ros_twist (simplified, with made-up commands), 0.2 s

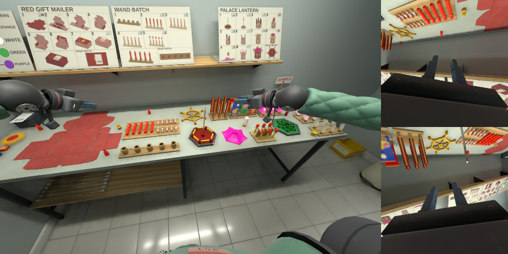R 650 -331 301, 78 46 -42, -51 86 0, 36. L 682 355 317, 75 -28 -60, 44 89 14, 32. Base. Camera 141 -12 614, 74 -11 -66, -15 -99 0

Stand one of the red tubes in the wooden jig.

right_twist: {linear: {x: 0.000, y: 0.000, z: 0.000}, angular: {x: 0.00, y: 0.00, z: 0.00}}
right_gripper: {position: 0.036}
left_twist: {linear: {x: -0.097, y: 0.040, z: -0.116}, angular: {x: -0.30, y: 0.64, z: 0.47}}
left_gripper: {position: 0.032}
cmd_vel: {linear: {x: 0.000, y: 0.000}, angular: {z: 0.00}}
